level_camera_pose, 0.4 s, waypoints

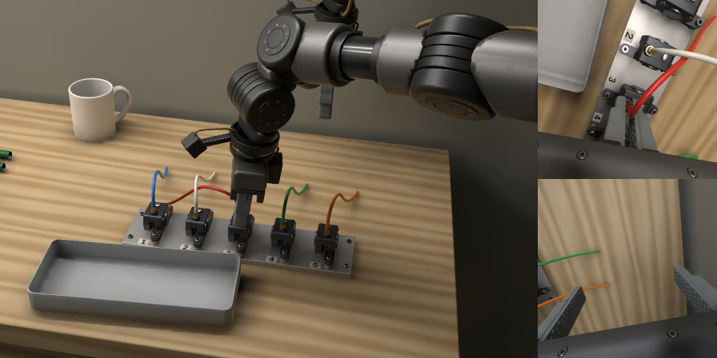R 124 602 1170, 0 100 0, 17 0 99, 110. L -16 687 935, -11 99 8, 0 -8 100, 7. Camera 753, 2 55 83, 100 -4 0
R531651543500600500517500599110 L496672484489599508500492600007

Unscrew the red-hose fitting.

L496672484489599509563500578022
